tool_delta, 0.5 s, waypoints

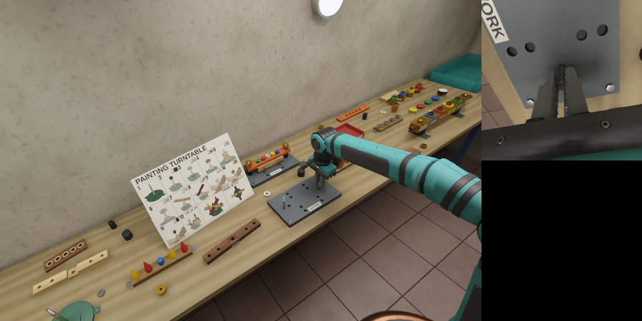R 252 785 758, 0 100 0, -51 0 86, 11. Base. Camera 840, -7 64 77, 99 11 0

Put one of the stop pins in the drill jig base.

R499500518500500500489
